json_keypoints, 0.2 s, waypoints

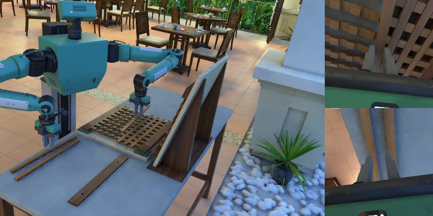R 368 -352 54, 0 0 -100, 96 27 0, 26. L 417 182 81, 0 1 -100, 93 38 0, 17. Base. Camera 1467 -943 863, -56 71 -43, 74 66 13
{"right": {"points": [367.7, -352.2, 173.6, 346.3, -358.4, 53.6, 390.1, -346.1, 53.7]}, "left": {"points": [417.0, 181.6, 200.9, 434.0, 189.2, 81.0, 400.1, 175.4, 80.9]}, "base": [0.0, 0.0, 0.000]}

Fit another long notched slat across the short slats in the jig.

{"right": {"points": [367.9, -351.9, 173.7, 346.4, -358.4, 53.7, 390.3, -346.1, 53.8]}, "left": {"points": [421.6, 149.1, 200.2, 435.1, 154.2, 80.3, 407.9, 145.6, 80.2]}}
